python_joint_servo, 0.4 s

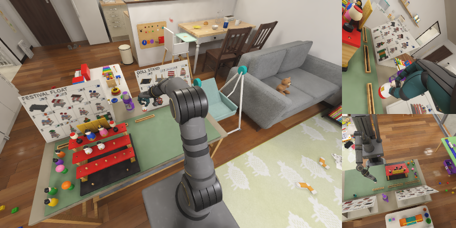R joints 6 28 -3 94 64 43 -96, 584 38 194, 15 14 -98, 71 67 21, 8, tips 13 25 105, 13 55 105, 6 37 54. Torso joints 508. Base. Camera 11 125 729, 60 -28 -74, -42 -91 0
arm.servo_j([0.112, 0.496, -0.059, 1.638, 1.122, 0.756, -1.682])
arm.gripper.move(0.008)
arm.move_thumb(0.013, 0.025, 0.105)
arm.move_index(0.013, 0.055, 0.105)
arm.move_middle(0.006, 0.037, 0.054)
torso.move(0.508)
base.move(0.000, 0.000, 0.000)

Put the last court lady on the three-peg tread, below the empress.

arm.servo_j([-0.032, 0.236, -0.017, 1.821, 1.017, 0.701, -1.491])
arm.gripper.move(0.000)
arm.move_thumb(0.013, 0.033, 0.103)
arm.move_index(0.014, 0.048, 0.103)
